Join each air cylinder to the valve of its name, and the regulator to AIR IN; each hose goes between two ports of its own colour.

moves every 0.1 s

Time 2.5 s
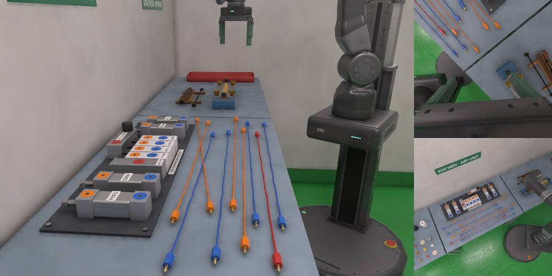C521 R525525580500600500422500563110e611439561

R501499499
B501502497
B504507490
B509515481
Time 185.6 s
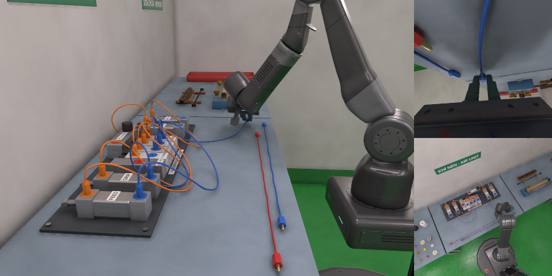C521 R536591556523566571405499532014e568480483

R491463491492503506500
R488461491489505508500
R485463492487505509500
R482463493486505510500
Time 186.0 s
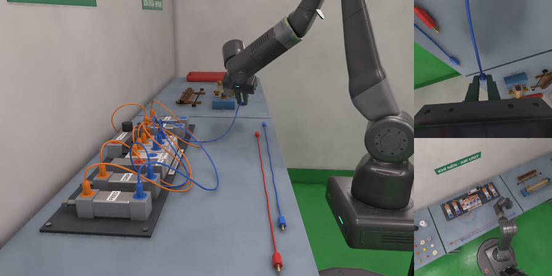C521 R530573552517581556408493539014e579473476

R481463493486506510500
R480465493486506510500
R479466493486506511500
R476469492485506511500
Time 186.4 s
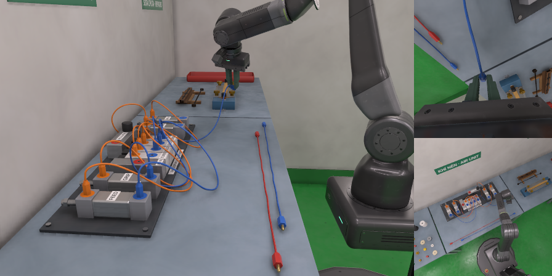C521 R520557549507593535414488549014e584471475

R474472491485506511500
R471476490486506511500
R468480490486506511500
R465484489485505511500
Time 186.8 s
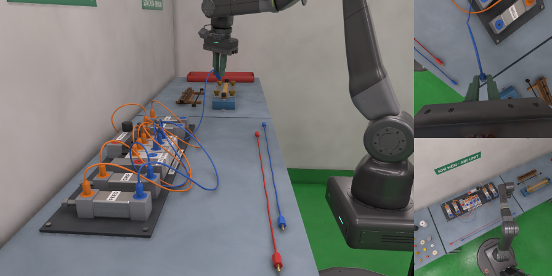C521 R506547545493599514421486560014e581472478

R462488489485505511500
R459491488485506511500
R458493487486506511500
R459496487486506511500
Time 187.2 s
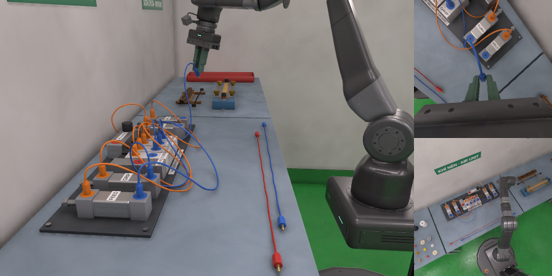C521 R490544540480598495427488568014e573477483

R462499488485506511500
R471507492485506512500
R481517495486506512500
R492527499486506511500
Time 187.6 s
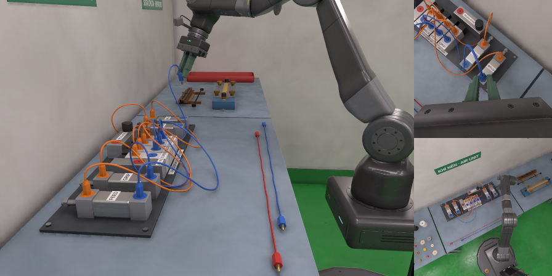C521 R476549537460588474436494577014e568481489

R499534501486505510500
R503539502489504509500
R504540502492504507500
R504536500494503504500
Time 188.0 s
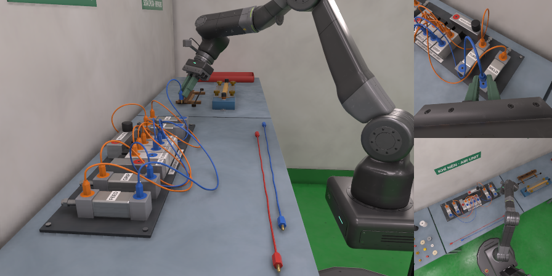C521 R476564538449578465441499581014e567484495

R503531499496501503500
R502522499
R502513500
R502506499
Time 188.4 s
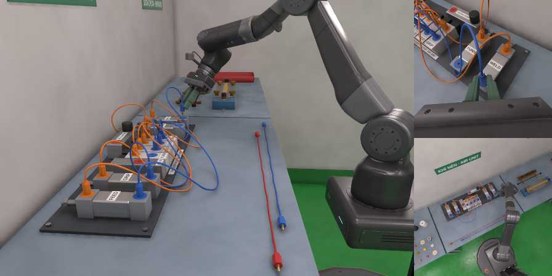C521 R477576538447576462442500582014e565487499

hold
hold
hold
R501502498
R501505498
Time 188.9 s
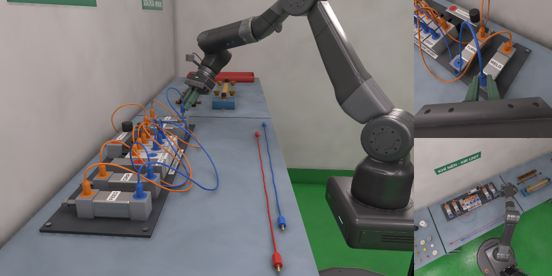C521 R477577537447576462442500582014e565487499

R500507499
R500506499
R501504499
hold
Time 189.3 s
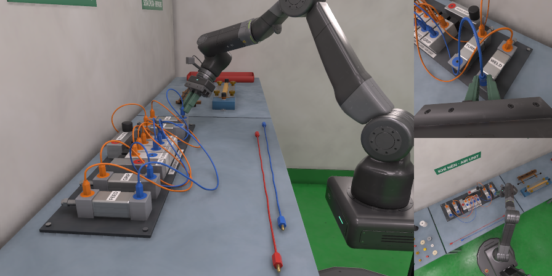C521 R477579538447576462442500582014e564488499

hold
hold
R500506498501501499500
R500511498501500498500
R500514498501500498500
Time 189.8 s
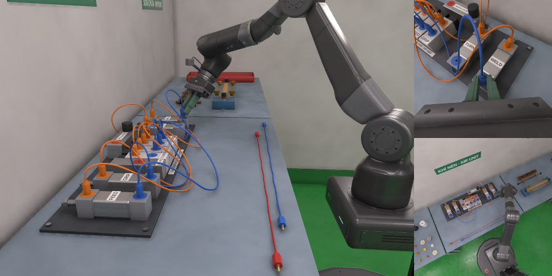C521 R477580538447576463442500582014e564488499

R500516499501500498500
R500518498502500497500
R500518498
R500518498
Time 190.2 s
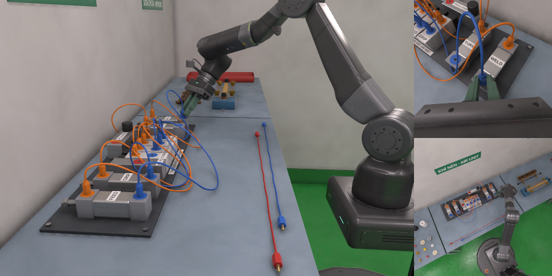C521 R477581538446576464443499582014e563489500

R500518498501500496500
hold
R499516498
R500511498500500497500
R500505499500500498500
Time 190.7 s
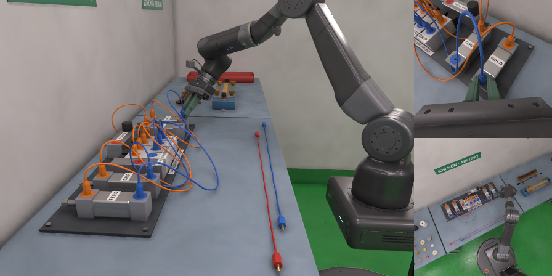C521 R477581538447576463442499582014e563489500

R500500499500500499500
R501496499499500500500
R501495499
hold
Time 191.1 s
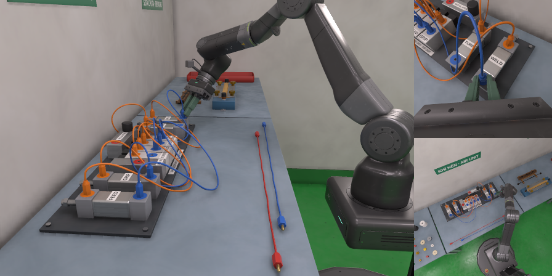C521 R477581538447576463442500582014e564489500

hold
R501495499500500501510
hold
hold
hold
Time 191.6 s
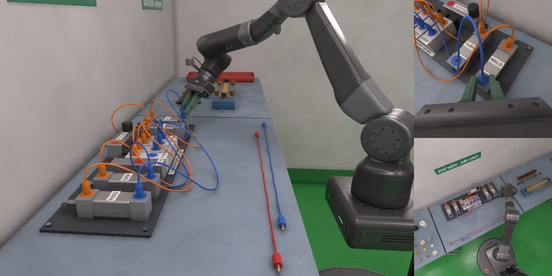C521 R477580538447576463442500582024e564488499

R502498500
R504492501
R507481503502499499500
R510470505505497497500
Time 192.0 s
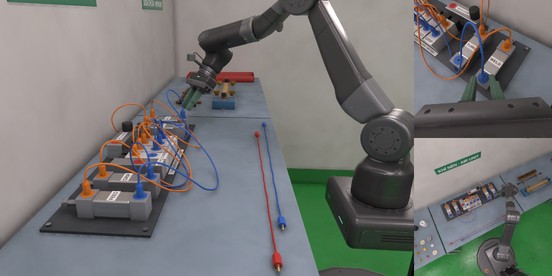C521 R479574539448578464441499581024e566487499

R511461506509496495500
R510456506513494493500
R510455505515493491500
R511456502515493491500
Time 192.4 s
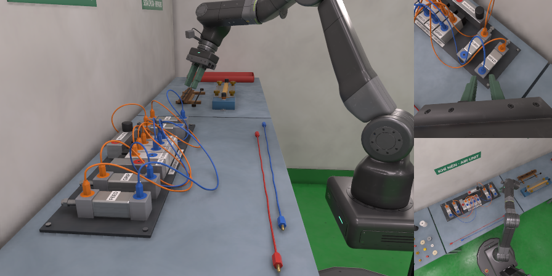C521 R484555542461589476434491574024e570481492

R515462497515492491500
R522471491515492491500
R529482485516493491500
R536492478516493491500
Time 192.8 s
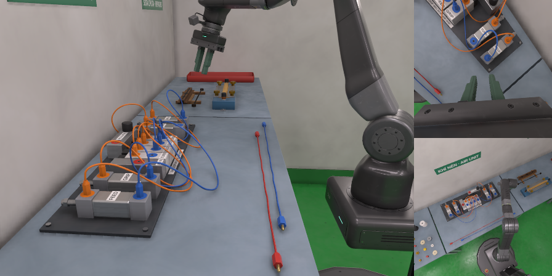C521 R492545539473596492425485564024e577475482

R541498474515492491500
R543502473515492491500
R544503472515493491500
R544503472515493491500
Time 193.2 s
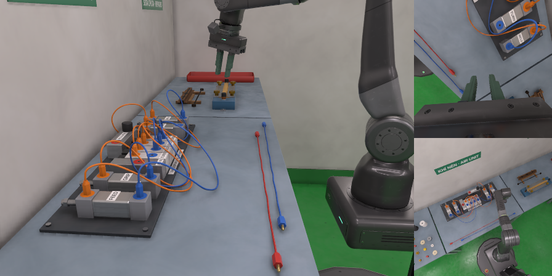C521 R511545527486598512416482551024e593467468

R542505473515493491500
R538510476515493491500
R534517479515493491500
R529523483515493491500
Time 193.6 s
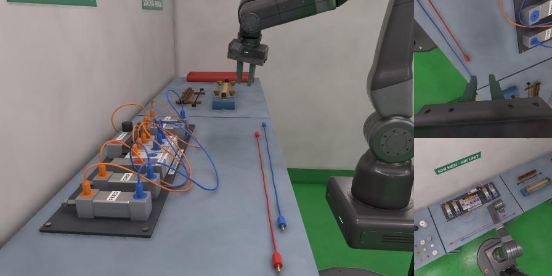C521 R529551516498593537408483535024e608464459

R523530486515492491500
R518537490515492491500
R515543492515493491500
R513546494515493491500
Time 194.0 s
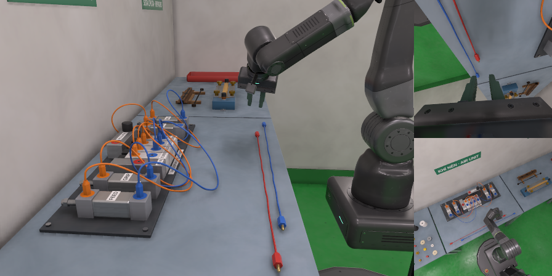C521 R537568511504581558403490521024e606464458

R510544496515493492500
R507538500514493492500
R505528503512493492500
R503517503509495495500
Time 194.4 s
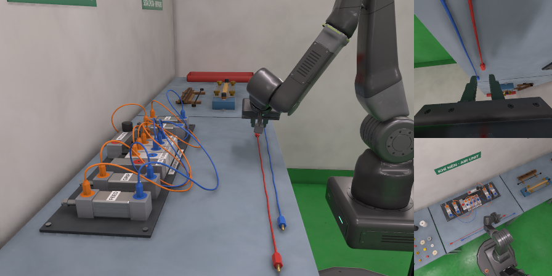C521 R540583511506567574400499510024e587468458

R501508503505498497500
R501502502502499499500
hold
hold
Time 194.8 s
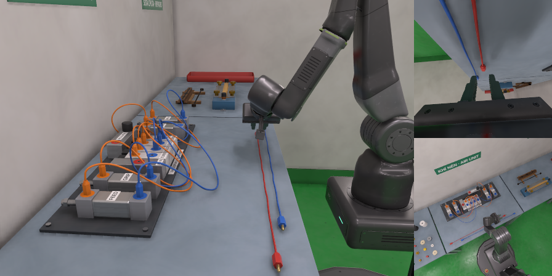C521 R540585512506564576400500508024e583470458

R500500500
R500502503
R501506510
R502510518
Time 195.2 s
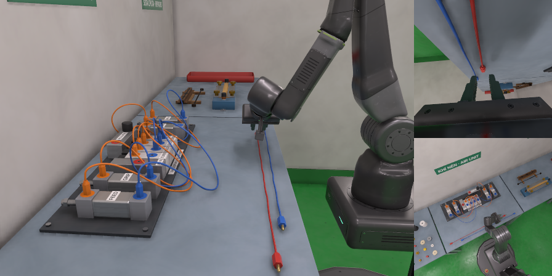C521 R540587515506565576400500508024e581470460

R502513523
R502514521
R502514515
R501512510
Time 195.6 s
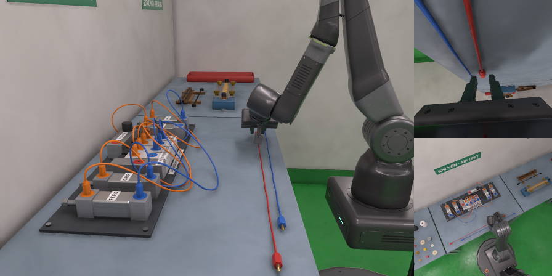C521 R541593523506565576400500508024e575473466

R501509505
R501505502
hold
R501500500
hold
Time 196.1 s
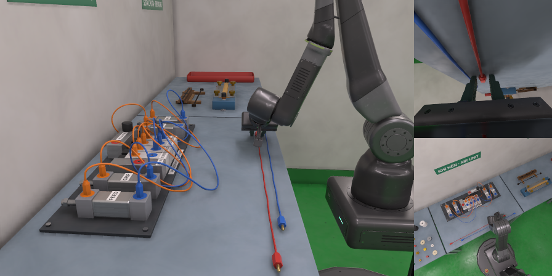C521 R541595525506565576400500508024e572474468

hold
R500499500500500500476
hold
hold
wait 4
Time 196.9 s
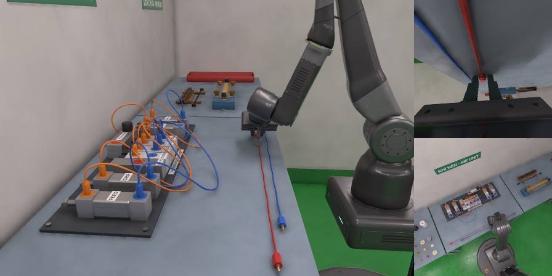C521 R541595525506565576400500508018e572474468

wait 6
R500501500
hold
hold
R500492497498501501500
R499481494496501501500
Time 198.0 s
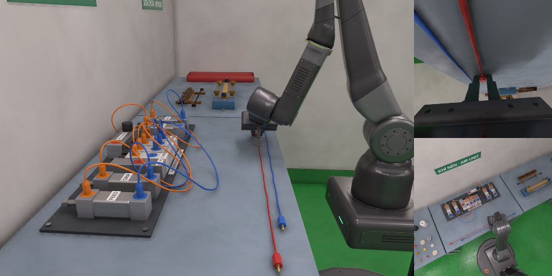C521 R541594524506565575400500509014e574474468

R496468489494502502500
R492460486491503503500
R488456483487503504500
R484455481484504505500
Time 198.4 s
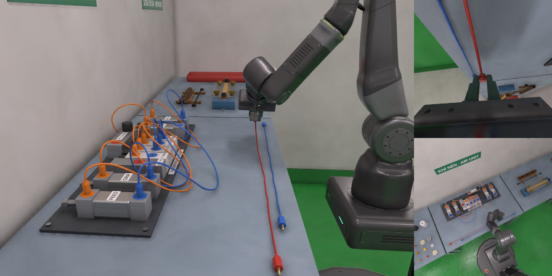C521 R537577518506576565401497512014e593467461

R482455480483504505500
R480456479482504505500
R477459477482504506500
R475463475482504506500
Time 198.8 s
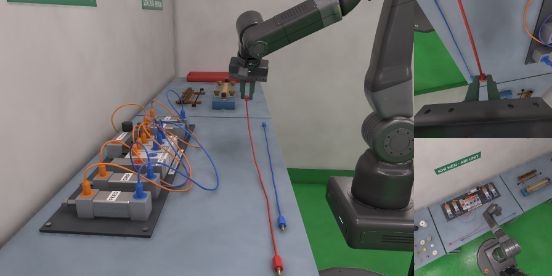C521 R528558509502591542402492520014e605465458

R472469473482504505500
R469474472482504505500
R466480470483504505500
R464485467483504506500
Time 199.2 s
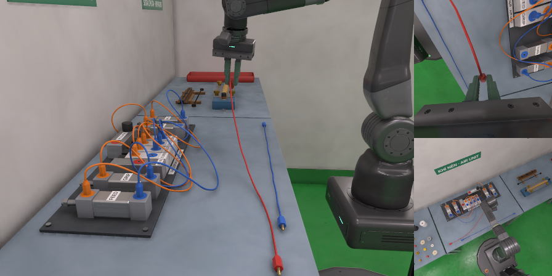C521 R514546496496598517404491528014e602465459

R461491465483504506500
R458495463483504505500
R456497462483504505500
R456498462483504506500
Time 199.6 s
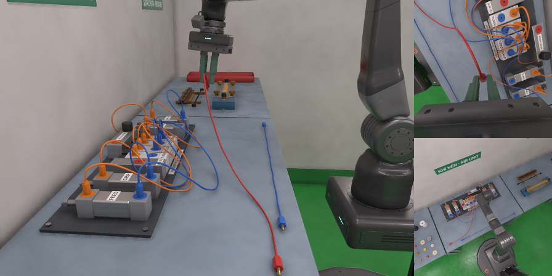C521 R498543482489599495407492535014e590467459

R457498462483504506500
R457498462482504506500
R456498462482504506500
R456497463483505506500
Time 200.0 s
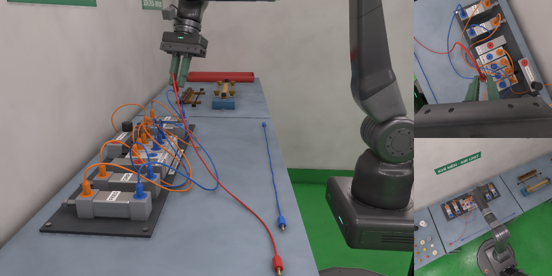C521 R476541463479592467410495542014e578471460

R456497463483505506500
R458498464483504506500
R464507469486504505500
R473518477489503504500
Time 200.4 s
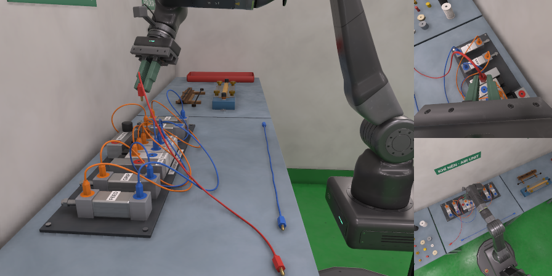C521 R458542447470580448412499548014e566477459

R484533487493502502500
R494546495
R501549499
R504546500
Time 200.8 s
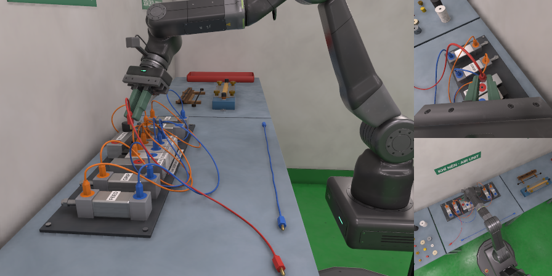C521 R454559443468576443413500550014e559481459

R505541501
R506534500
R506523500
R504513500
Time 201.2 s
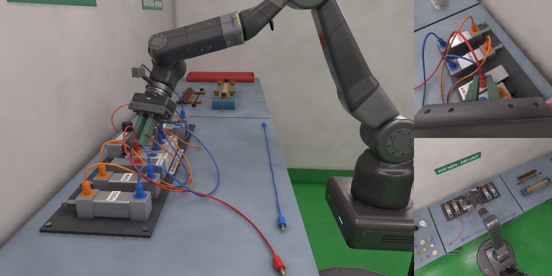C521 R456574443468576444413500550014e555484460

R503505500
hold
R501499500
hold
hold
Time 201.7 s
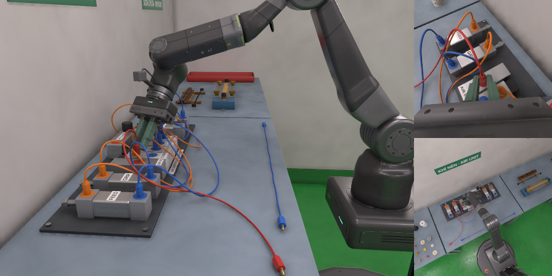C521 R456576443468576444413500550014e555484460

R501502499
R501506499
R501508499
R501508500
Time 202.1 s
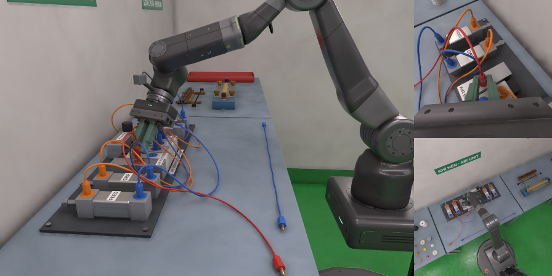C521 R456578443468576444413500550014e554484460

R501505500
hold
R500502500500500500500
hold
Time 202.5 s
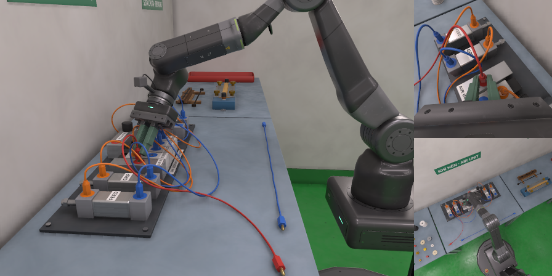C521 R456579443468576443413501550014e553485460

R500502500
R500506500501500500500
R500510499502500500500
R500514499
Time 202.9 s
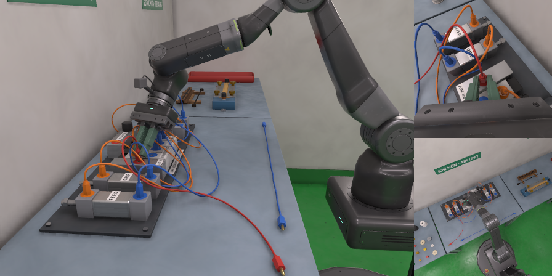C521 R456580443468576443413500549014e553485460

R500517499503501499500
R500519499503500498500
R500520499503500497500
hold
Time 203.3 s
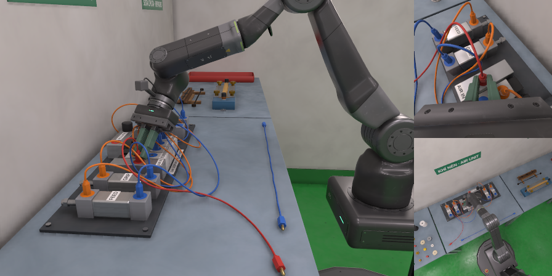C521 R456582443467576444413499550014e552486460

hold
R499518498
R499517498
R500511499502500498500
R500505499501500499500
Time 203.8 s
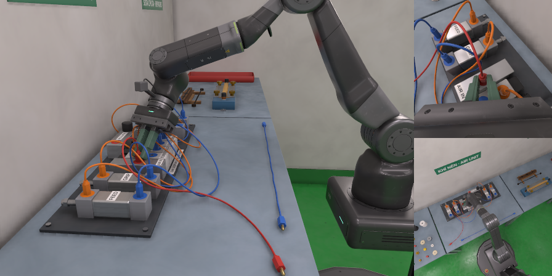C521 R456582443468576444413500550014e552486460

R500500500500500499500
R500497500500500500500
R500496500
hold
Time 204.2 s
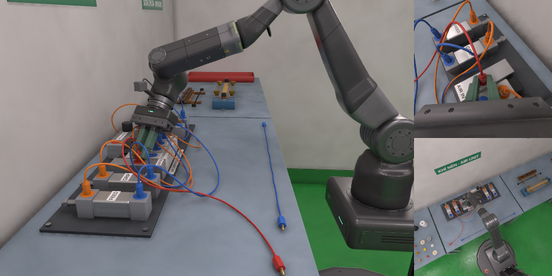C521 R456582443468577444413500549014e552486460

hold
R500496500499501501510
hold
hold
R501498500
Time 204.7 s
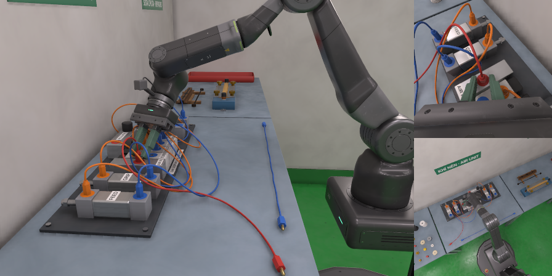C521 R456581443467576444413500550024e553485460

R502496501
R503490503
R505480506500501498500
R506470509499504495500
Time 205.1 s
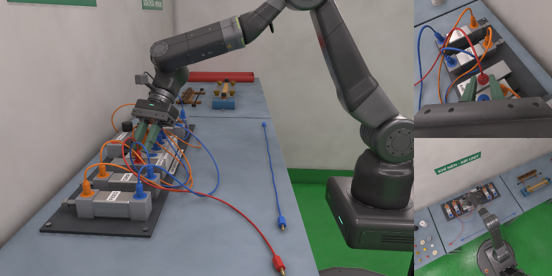C521 R457576444468576444414501551024e555484460

R506464509498508492500
R506461507498510489500
R505461505498512488500
R504462504497513487500
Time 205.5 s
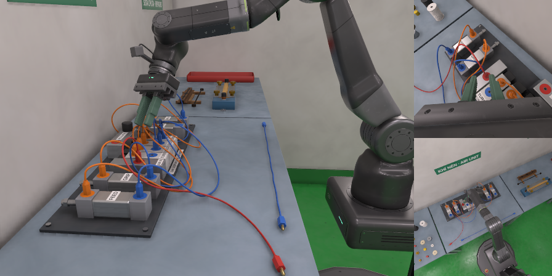C521 R459560448471579446424515563024e562479460

R505464501497512487500
R507468497497512487500
R511473493497512487500
R515478488497512487500
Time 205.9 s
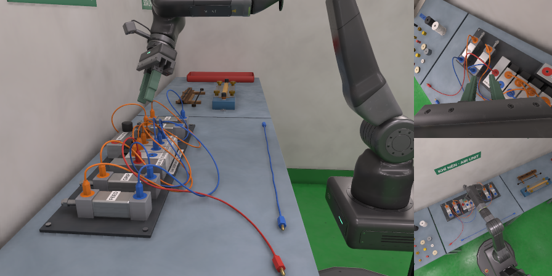C521 R461547447477582447439530574024e565477459

R518484483498512487500
R521491479498513487500
R524496475497513487500
R527499472497512487500
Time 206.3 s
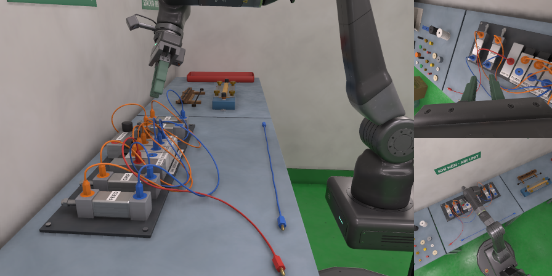C521 R471541438484584448465545583024e572474456

R528500470497512487500
R528501470497512487500
R528501471497512487500
R528501471497512486500
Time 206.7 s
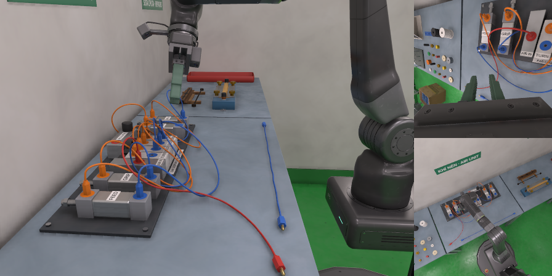C521 R483542425491584447491553585024e580471452

R529501470497513486500
R528501469497513487500
R528500470497512487500
R528500470497512487500
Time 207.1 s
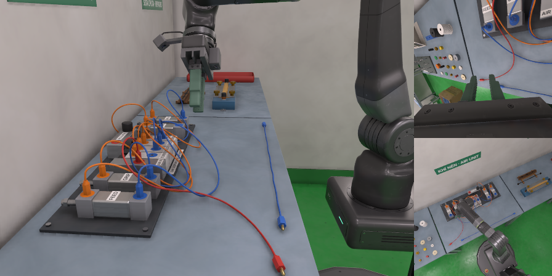C521 R495543411498583444519555581024e587468450

R528501470497512487500
R528501470497512487500
R527501471497512487500
R526502472497512487500
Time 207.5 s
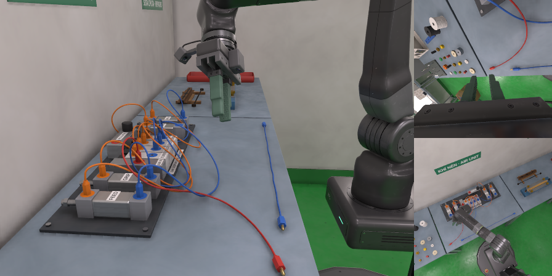C521 R506543399503581441542553574024e593467448

R525506474497512487500
R522510477497513487500
R520514480497513487500
R518518482497512487500
